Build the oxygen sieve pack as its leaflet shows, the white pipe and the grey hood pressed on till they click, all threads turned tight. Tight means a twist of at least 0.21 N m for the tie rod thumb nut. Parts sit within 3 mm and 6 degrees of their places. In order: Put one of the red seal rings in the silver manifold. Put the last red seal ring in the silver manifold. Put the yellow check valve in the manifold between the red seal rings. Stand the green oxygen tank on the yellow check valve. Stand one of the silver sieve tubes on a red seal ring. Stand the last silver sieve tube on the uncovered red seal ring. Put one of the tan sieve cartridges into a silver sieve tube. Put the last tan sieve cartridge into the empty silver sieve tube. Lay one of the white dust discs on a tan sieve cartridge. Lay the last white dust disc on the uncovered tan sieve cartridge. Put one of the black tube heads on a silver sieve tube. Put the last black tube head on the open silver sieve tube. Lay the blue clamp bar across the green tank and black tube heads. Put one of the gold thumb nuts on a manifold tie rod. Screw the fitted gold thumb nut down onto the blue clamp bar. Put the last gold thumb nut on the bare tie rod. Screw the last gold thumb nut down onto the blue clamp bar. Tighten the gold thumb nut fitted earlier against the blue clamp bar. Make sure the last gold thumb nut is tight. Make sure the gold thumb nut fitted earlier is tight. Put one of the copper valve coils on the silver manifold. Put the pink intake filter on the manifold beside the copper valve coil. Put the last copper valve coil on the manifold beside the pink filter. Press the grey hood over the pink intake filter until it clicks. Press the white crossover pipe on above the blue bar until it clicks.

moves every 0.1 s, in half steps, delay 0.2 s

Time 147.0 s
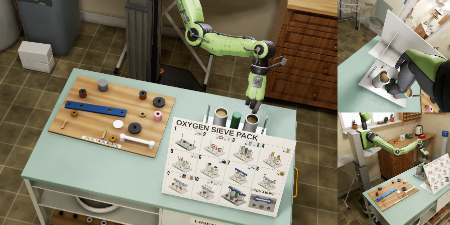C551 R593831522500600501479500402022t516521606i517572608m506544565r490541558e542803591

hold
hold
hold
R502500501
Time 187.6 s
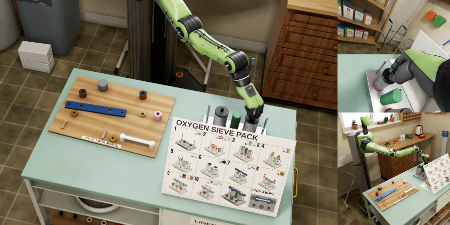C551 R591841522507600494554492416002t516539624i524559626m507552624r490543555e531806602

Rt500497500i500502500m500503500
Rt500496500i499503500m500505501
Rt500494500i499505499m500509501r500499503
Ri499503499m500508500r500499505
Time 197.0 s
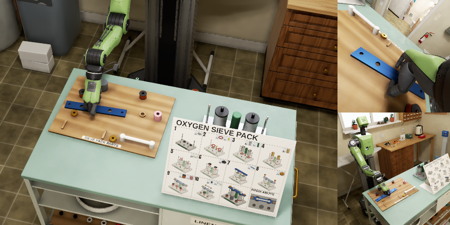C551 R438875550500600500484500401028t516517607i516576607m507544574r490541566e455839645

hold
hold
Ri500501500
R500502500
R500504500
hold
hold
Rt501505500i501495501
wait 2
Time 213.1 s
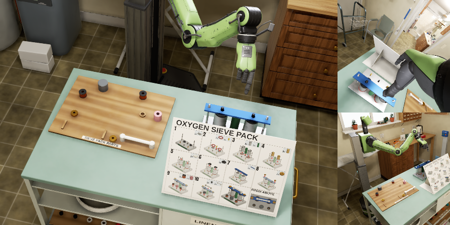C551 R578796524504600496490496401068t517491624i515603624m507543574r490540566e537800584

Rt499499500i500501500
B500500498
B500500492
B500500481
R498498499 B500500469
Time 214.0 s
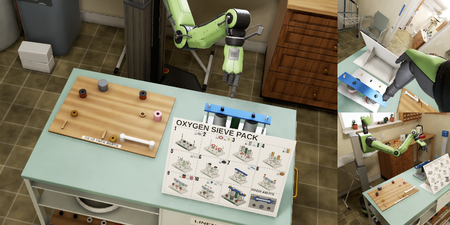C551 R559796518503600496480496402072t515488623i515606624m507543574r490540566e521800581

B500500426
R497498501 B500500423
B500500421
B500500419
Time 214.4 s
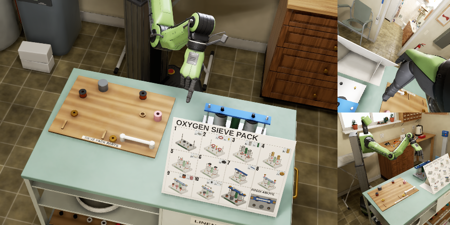C551 R520796512502600495461496408072t515488623i515606624m507543574r490540566e495800582

B500500419
B500500423
B500500427
R502500501 B500500433
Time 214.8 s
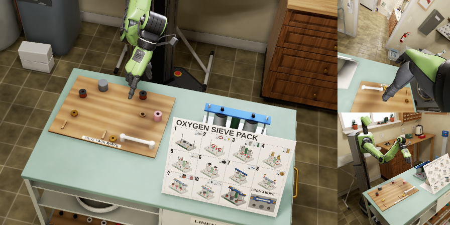C551 R474796516501600495440496420072t515488623i515606624m507543574r490540566e466800589

B500500440
B500500450
B500500460
R504500500 B500500471
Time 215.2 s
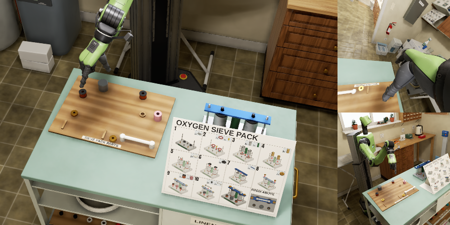C551 R439796526500600494426496433072t515488623i515606624m507543574r490540566e446800598

B500500482
hold
R503500499
hold
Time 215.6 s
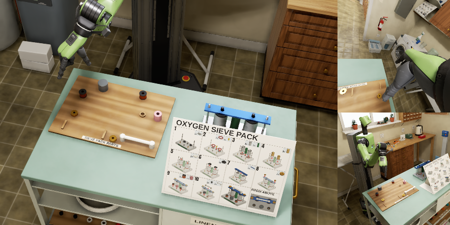C551 R425796532500600494421496438072t515488623i515606624m507543574r490540566e440800603

R502500501
hold
hold
R499502502t500502501i500499500
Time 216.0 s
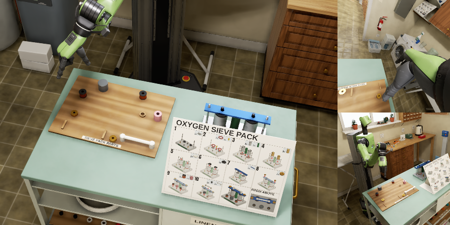C551 R426796532500600494421496438072t515488623i515606624m507543574r490540566e440800602

R495518507500508500500t500511502i500491502
R489534511500516500500t500513501i500488501
R486550514500520500500t500512500i500485501
R486556514502520501500t500509499i500488500
R490558513503518499500t500511500i500487500
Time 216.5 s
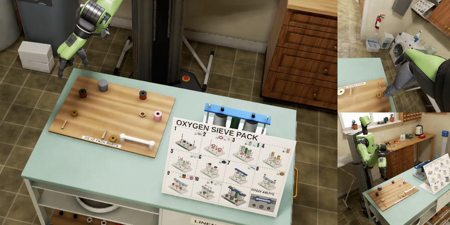C551 R425801533499600494417496444054t515500625i515594625m507543574r490540566e438804605

R491558512503518499500t500514500i500488500
R490560513503518499500t500513500i500489500
R490560513504516500500t500505500i500495500r500500499
R490560513503516499500t500499500i500498500r499500500
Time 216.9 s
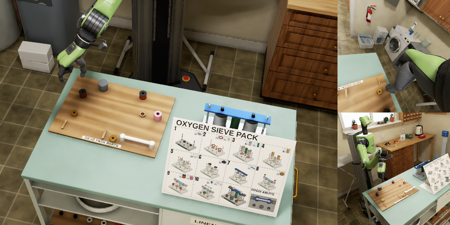C551 R422814536499600496410497456032t515514624i515578625m507543574r490540566e436810609

R491560512503516499500t500502500i500499500r500500501
R492558510503514499500t500505499i500493499r501500500
R494558510503514499500t501516497i501483496m500500497r500500497
R494560510502514501500t500503500i500497500m499500500r500500499
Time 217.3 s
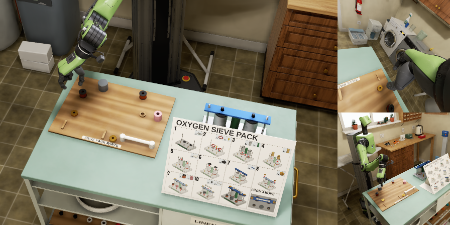C551 R420826538499600498406499467026t515518624i515574625m507543574r490540566e435815612

R492560510502512501500t500497501i500507501r500500501
R492560510500512500500i499510502m500500502r500500502
R494560509500510500500
R494560509503508499500
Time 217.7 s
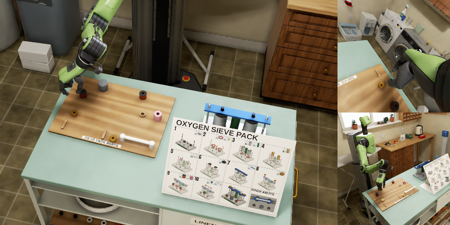C551 R418839540500600499403500476019t515523624i516571625m506543574r490540566e435819616

R492560510503508499500t500499500
R493560508500506500500
R494560509500504500500
R497558507
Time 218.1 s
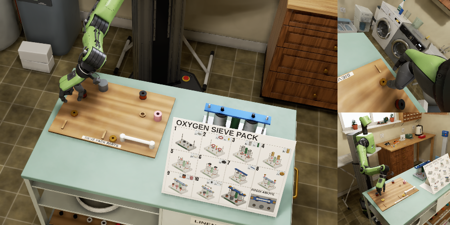C551 R417852542500600501402500482023t515521624i515573625m506543574r490540566e435823619

R499552504
R499530502
R499510502
hold
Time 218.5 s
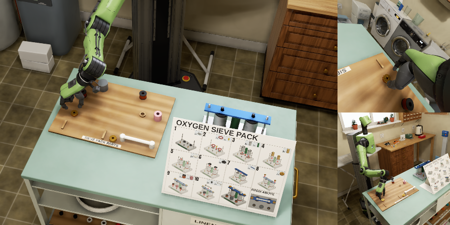C551 R416863543500600501401501483023t515520624i515573625m506543574r490540566e436827621

hold
R501512496500494500500
R504524495500490500500
R505532498500490500500
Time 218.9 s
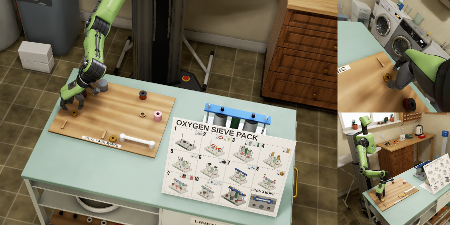C551 R416865543500600500402500482023t515520624i515573625m506543574r490540566e436827622

R503530499500494500500
R500520500
hold
hold
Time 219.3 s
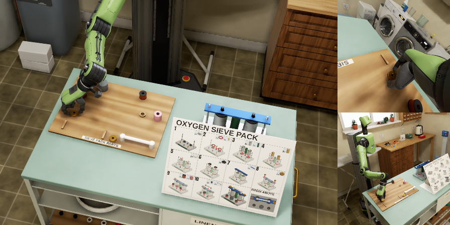C551 R416870543500600501403500477023t515520624i515573625m506543574r490540566e437829623

hold
Rt500505500i500495500
hold
Rt500505500i500495500
Rt500504500i500495500
Rt500504500i500495500
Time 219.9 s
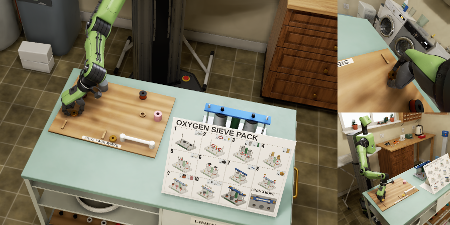C551 R416870543500600501403500477017t515525624i515569625m506543574r490540566e437829623

Rt500501500i500498500
Rt500504499i501495499m500500499r500500499
Rt500509497i501490497m500500497r500500497
Rt501512497i502488497
Rm500500497r500500497
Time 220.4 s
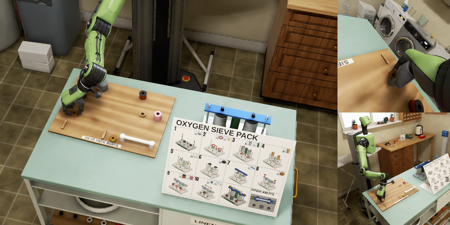C551 R416870543500600501403500477014t515526624i515567626m506543574r490540566e436829623

Rt501512497m500500497r500500497
Ri501489497m500500497r500500497
Rm500500497r500500497
hold
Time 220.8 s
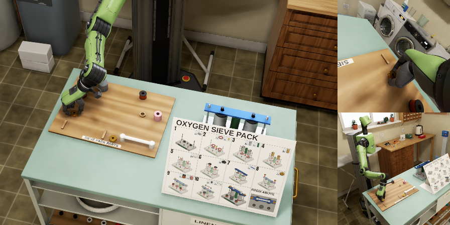C551 R416870543500600501403500477013t515527624i516566626m507543570r490540561e436829623

Rm500500497r500501497
R509492499500496500500
R520480497500492500500m500500497r500501498
R540476497500484500500
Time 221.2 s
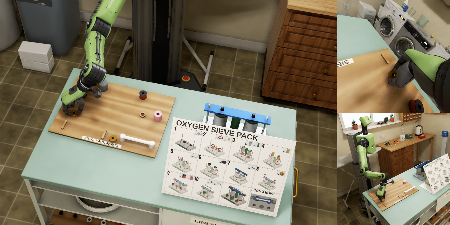C551 R416870543500600501403500477013t515527624i515566626m507543566r490541558e437829623

R560480496500474500500m500501498r500501499
R571484494500466500500
R576484494500462500500
R577482492500462500500
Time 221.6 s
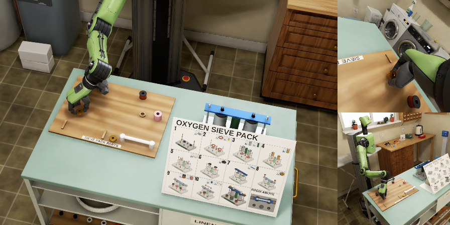C551 R426866542500600501407500463013t515527624i515566626m507544563r490542556e438831624

R577482490500462500500
R579480491500462500500
R581478492500462500500
R583476492500462500500
